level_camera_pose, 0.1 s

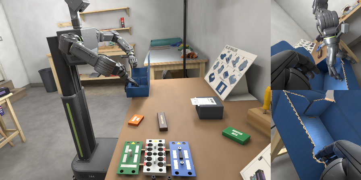R -82 481 1191, -11 99 -3, 94 11 32, 70, tips 13 -1 104, 17 82 106, 2 82 104, -10 76 102, -23 78 91. L -62 355 1358, 7 90 -43, -14 44 89, 42, tips 13 -13 104, 18 -67 106, 3 -67 105, -10 -67 103, -23 -69 92. Base. Camera 1360, -4 38 93, 100 10 0
R479620548489599497594511532070t500500500i500500500m500500500r500500500l500500500 L484589589507590457486544589042t500500500i500500500m500500500r500500500l500500500 B500500500

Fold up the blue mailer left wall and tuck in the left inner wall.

R479623547485599495593516532069m501499501 L486594597507590457486544589041t500499500i500499500m501500500
